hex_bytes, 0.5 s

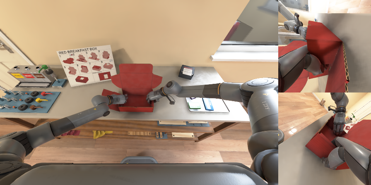R 103 646 411, 0 99 13, -100 -1 4, 3, tips 17 41 120, 25 60 124, 6 61 123, -14 62 120. L -129 645 444, 6 70 71, -100 6 2, 0, tips 14 -43 122, 24 -57 125, 6 -55 125, -13 -54 120. Base. Head 0 52. Camera 669, 0 79 62, 100 0 0

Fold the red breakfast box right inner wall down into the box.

7FF80281E8126207FFFFF800800800800800800800800800800800800800800800800800800FFF800800800800800800800800800800800800800800800800800
